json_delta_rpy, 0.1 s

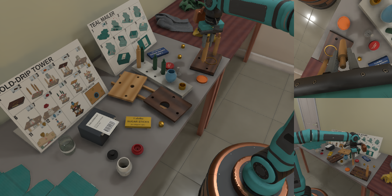R 568 -240 182, 0 1 -100, 64 77 1, 23. Camera 210 736 821, 42 -55 -72, -80 -60 0

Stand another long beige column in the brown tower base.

{"arm": {"position": {"x": -2.9, "y": -3.2, "z": -7.0}, "grip": 0.01}}
